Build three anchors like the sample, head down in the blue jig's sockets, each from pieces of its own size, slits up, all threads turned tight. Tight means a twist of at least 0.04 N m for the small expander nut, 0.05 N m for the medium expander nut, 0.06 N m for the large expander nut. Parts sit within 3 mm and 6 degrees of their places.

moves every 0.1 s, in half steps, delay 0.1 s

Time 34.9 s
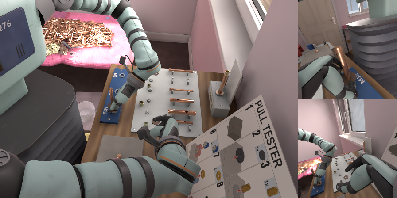C547 R509625339442557558570500571021t513516604i513562606m505537562e457571273 L476663386449585511526502597019t514483591i514441592m505463556e477608467

L498518501i500505498
L497510500t500499499i500504499
Li500503499
Lt499499499m500501501
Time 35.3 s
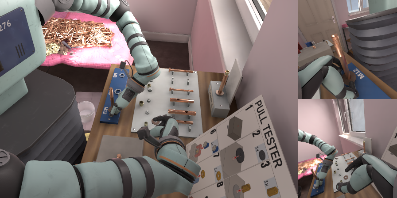C547 R509625339442557558570500571021t513516604i513562606m505537562e457571273 L476666386450586511526502597019t514483591i514441592m505463556e477610466

hold
hold
Lt499498499i500504499
Lt499499499i500502499
L497498500500504500500t501500500i501500500
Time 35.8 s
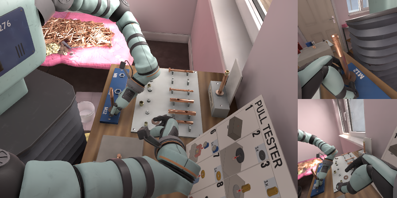C547 R509625339441557558570500571021t513516604i513562606m505537562e457571273 L476666386450586511525502597019t514483591i514441592m505464557e477609466

L497498500500506500500t500501500i500499500
L499498498500508500500t500502500i500498500
L499498498500508500500t499503500i499497500
L497498500500508500500t499504500i499496500
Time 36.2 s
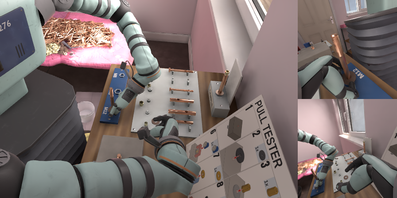C547 R509625339442557558570500571021t513516604i513562606m505537562e457571273 L476667386450586514530502595021t514485591i514439592m505464557e478610465

L499494498500506500500t499507501i499492500m500500503
L505488497t498504500m500500504
L517476493t499502500m500500504
L536464489500500497500m500500503
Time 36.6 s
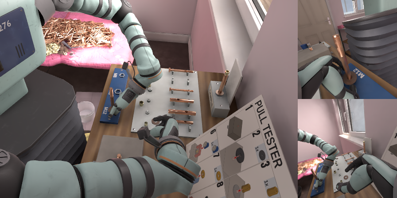C547 R509625339442557558570500571021t513516604i513562606m505537562e457571273 L477665386450585515533503594030t512490591i513432592m505464560e480609463

L561462486499498496500
L584468487500492493500
L600476492500488490500
L611486497498486487500
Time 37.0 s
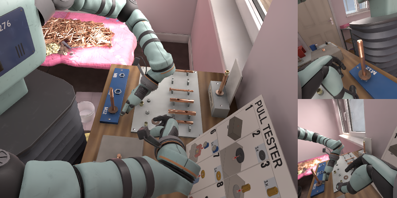C547 R509625339442557558570500571021t513516604i513562606m505537562e457571273 L493658383453587513530501595031t512490591i513431592m505464562e488605459

L618492499497484485500
L619496501498482484500
L616496500498482484500
L610496500498484484500
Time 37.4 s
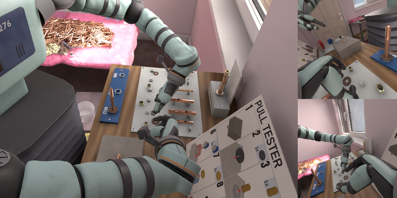C547 R509625339442557558570500571021t513516604i513562606m505537562e457571273 L520658383461592506518501598031t512490591i513431592m505464562e494604452

L592496501500486486500
L564496501500490490500
L536496499500494493500
L512496499
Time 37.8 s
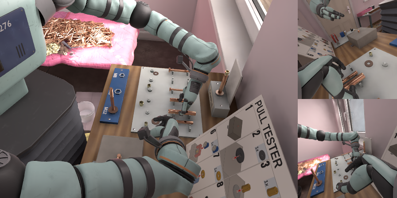C547 R509625339442557558570500571021t513516604i513562606m505537562e457571273 L538657383467594502509501600031t512490591i513431592m505464562e498604446

hold
hold
L497502500t501495500i500505500
L497506500502500499500t502491500i501509500
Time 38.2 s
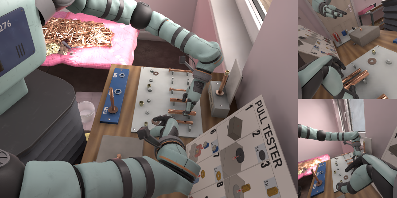C547 R509625339442557558570500571021t513516604i513562606m505537562e457571273 L539657383469595502508501600031t512490591i513431592m505464562e498604445

L497512500t500498500i500502499
L497518500t500500499i500502499
L497522500t500499500i500503500
L499522498500500497500
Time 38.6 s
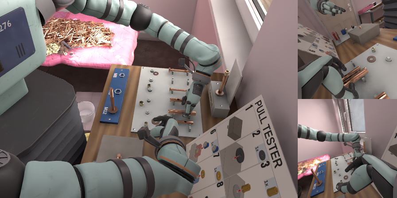C547 R509625339442557558570500571021t513516604i513562606m505537562e457571273 L539661383469595503508500600024t513486591i513436591m505464562e498606444

L498518497t500497500
L496514498
L497508500t500498499i500503499
L497502500i500501500m500500501
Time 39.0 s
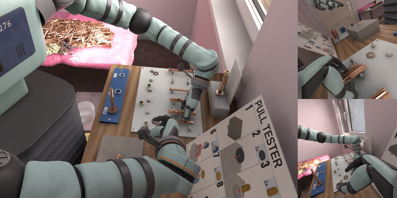C547 R509625339442557558570500571021t513516604i513562606m505537562e457571273 L539666383470595503508500600019t513483591i514440592m505464561e497608443

Li500502500
Lt501499500i500499500
hold
hold
Lt500498500i500502500
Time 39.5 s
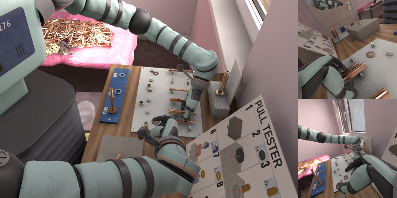C547 R509625339442557558570500571021t513516604i513562606m505537562e457571273 L539666383470595503508500600016t514481590i514441591m506464561e497608443

Lt500495500i500505500
hold
Li501505500
Li501505500
Lt501498500i501505500
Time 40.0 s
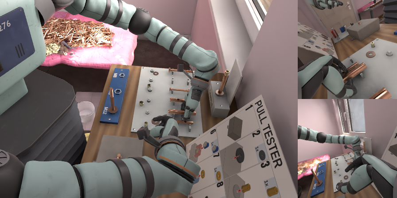C547 R509625339442557558570500571021t513516604i513562606m505537562e457571273 L539666383470595503508500600009t514476590i515446591m506464561e497608443

Lt500503500i500505500
Li500505500
Lt500499500i500501500
Lt500496499i500502498m500500501
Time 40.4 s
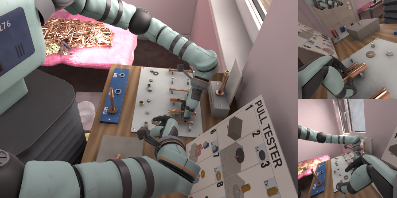C547 R509625339442557558570500571021t513516604i513562606m505537562e457571273 L539666383470595503508500600008t514478590i515451592m506464561e497608443

Lt501494498i501503497m500500498
L497496502
L497492500t500495499i500504499m500500497
L497480500t499497499i500503499
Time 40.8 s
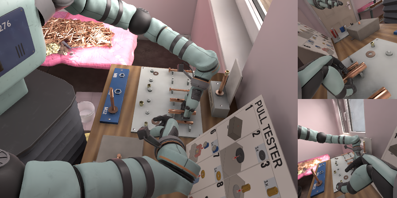C547 R509625339441557558570500571021t513516604i513562606m505537562e457571273 L539666383470595503508500600005t515475590i516451591m506464559e497608443

L497470500t499499500i500502500m500500497
L497472500t500499499
L496478498m500500499
L497484500t501498499i501503498
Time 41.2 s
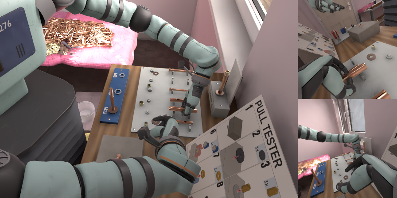C547 R509625339442557558570500571021t513516604i513562606m505537562e457571273 L539661383470595503508500600006t514475591i515451592m506464556e498605445

Li501504498
Lt500497499m500499500
Li501504498m500499499
Lt500496498i501505497m500499498
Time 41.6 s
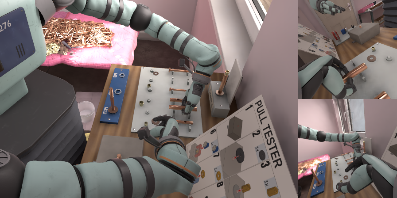C547 R509625339441557558570500571021t513516604i513562606m505537562e457571273 L539660383470595503508500600006t515475591i516451592m506463556e498605445

hold
L496496498t501495498i501506498m500500498
hold
hold
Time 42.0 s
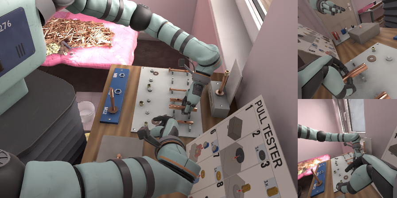C547 R509625339442557558570500571021t513516604i513562606m505537562e457571273 L539660383470595503508500600005t514475590i516451592m506462554e498605445

hold
L486486500495504494500
L474476501489510488500
L456464504480516480500
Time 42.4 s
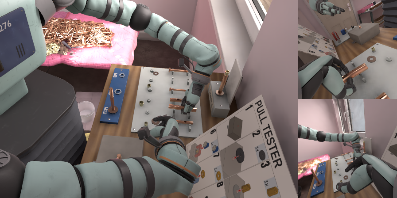C547 R509625339441557558570500571021t513516604i513562606m505537562e457571273 L538659383473596501511502599005t515475590i516451592m506463553e496605449

L442452505473522473500
L434444503468528469500
L431444503466530466500
L429448504464528467500e437516550
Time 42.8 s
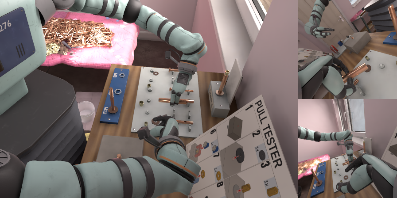C547 R509625339441557558570500571021t513516604i513562606m505537562e457571273 L526649383493598484530518594005t515475590i516451592m506463553e484605463

L430452506464528467500e436522541
L430456506466530466500e436524534
L430460506466530466500
L430462506464530467500
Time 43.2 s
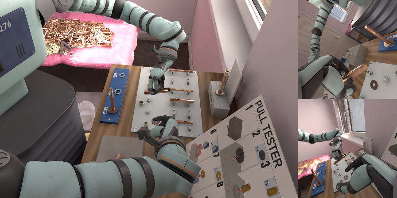C547 R509625339441557558570500571021t513516604i513562606m505537562e457571273 L512639384512590458556529578005t515475590i516451592m506463553e469609472

L431462503464530467500
L434464503466530466500
L434466503466530466500
L434470503466530466500
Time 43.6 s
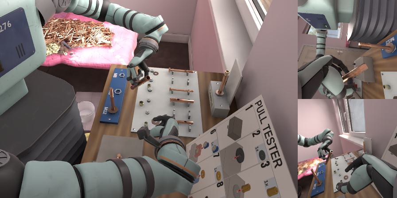C547 R509625339441557558570500571021t513516604i513562606m505537562e457571273 L498630384522571433578528555005t515475590i516451592m506463553e454616474

L434474503466530466500
L435480502464530467500
L438484503467528467500
L448492503473524473500
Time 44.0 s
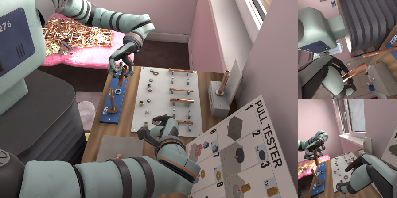C547 R509625339441557558570500571021t513516604i513562606m505537562e457571273 L484625384520545413594517530005t515475590i516451592m506463553e441621472

L461498501478518479500
L477502499486510488500t501496499i500504498
L489504498t501498499i500503498m500500501
L494504499500502500500m500500502
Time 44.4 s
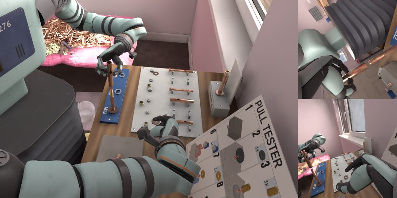C547 R509625339441557558570500571021t513516604i513562606m505537562e457571273 L476624385516530406598507518006t515475591i516451592m506463553e436624470

L497500500t500498499m500500503
hold
hold
L497498500498500494500
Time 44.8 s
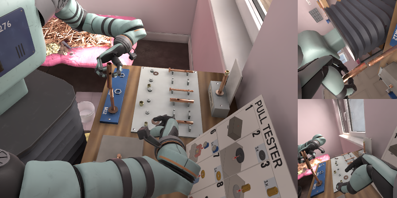C547 R509625339441557558570500571021t513516604i513562606m505537562e457571273 L476625385515530406598507518006t516475591i516451592m506463556e436624470

L497498500497500490500
L497500500499500488500
L497500500499500491500
L497500500499500496500
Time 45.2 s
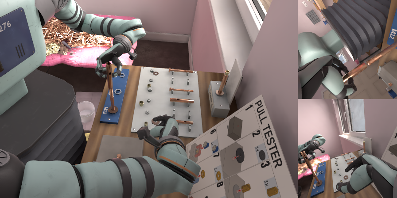C547 R509625339442557558570500571021t513516604i513562606m505537562e457571273 L476625385517528405598501518006t516475591i516451592m506463556e434625470

hold
hold
hold
L499500498
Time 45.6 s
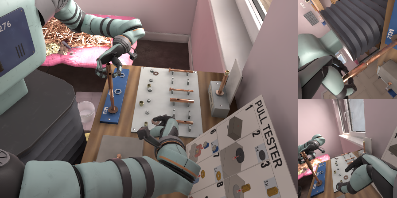C547 R509625339442557558570500571021t513516604i513562606m505537562e457571273 L476626385517527405598500518006t516475591i516451592m506463556e434625470

L498502497
L496502498
L497504500
L497504500
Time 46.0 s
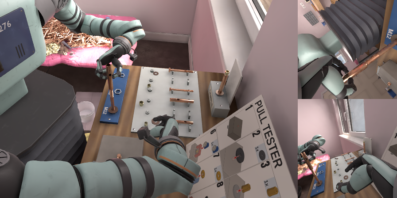C547 R509625339441557558570500571021t513516604i513562606m505537562e457571273 L476627384517527405598500518006t516475591i516451592m506463556e434625469

L497502500
L497500500
hold
hold
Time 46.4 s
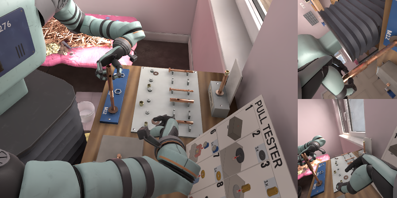C547 R509625339442557558570500571021t513516604i513562606m505537562e457571273 L476628384517527405598500518006t516475591i516451592m506463556e434625469

L497504500
L497512500
L497528500
L497544500
